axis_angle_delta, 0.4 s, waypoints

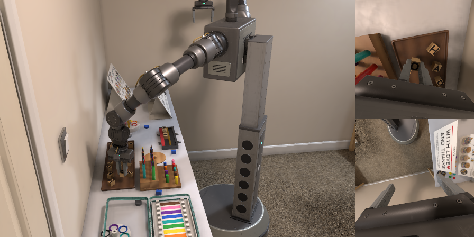R 342 -351 1389, 0 -1 -100, 84 54 0, 110. L 337 663 835, 1 0 -100, 99 16 1, 20. Base. Camera -449 1698 1706, 39 -82 -42, -90 -43 -1

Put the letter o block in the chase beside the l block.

right position: 0.1 -0.1 0.0
left position: 5.6 -9.5 2.0; rotation: -0.01 0.03 -1.00 14.2; gripper: 0.0
base: 0.0 0.0 0.0
